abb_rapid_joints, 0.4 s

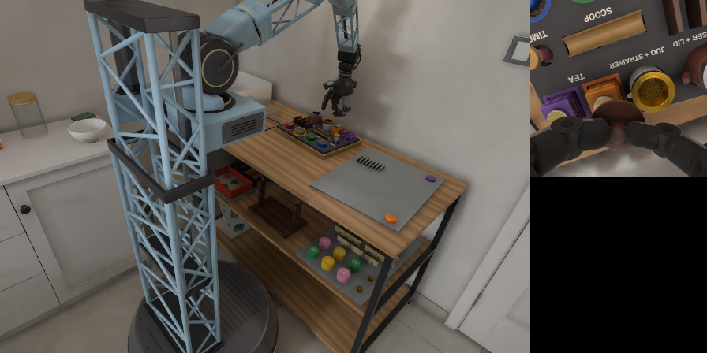R joints 4 61 17 76 -21 45 -44, 860 94 909, 1 0 -100, 44 90 0, 11, tips 0 -19 157, 30 95 176, 0 15 159, -30 100 175. Torso joints 636. Base. Camera -412 -721 1499, 59 59 -55, 73 -68 5
MoveAbsJ [3.5,61.2,17.2,76.4,-21.4,45.3,-43.6], vmax, fine, tool0;
g_MoveTo 10.8;
Set_thumb [0.0,-19.0,157.0];
Set_index [30.3,94.9,176.3];
Set_middle [0.0,15.1,159.4];
Set_ring [-30.3,99.9,174.6];
Set_torso [635.9];
Set_base [0.0,0.0,0.0];

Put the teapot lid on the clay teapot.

MoveAbsJ [-4.6,64.7,17.7,69.0,-20.8,48.8,-37.5], vmax, fine, tool0;
g_MoveTo 0.0;
Set_thumb [0.0,-15.4,155.3];
Set_index [30.3,94.7,176.4];
Set_middle [0.0,9.3,156.1];
Set_ring [-30.3,99.8,174.7];
Set_torso [634.9];
